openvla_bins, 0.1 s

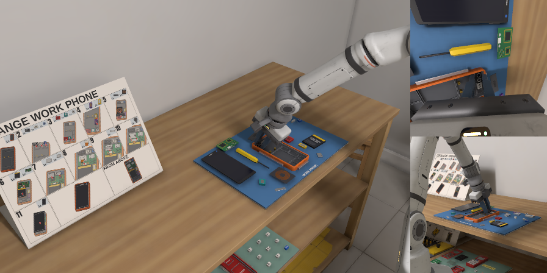R 179 20 1264, -22 55 80, -64 -71 31, 17. Camera 775, 0 -82 -58

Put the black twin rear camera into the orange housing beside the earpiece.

128 127 127 128 128 128 39
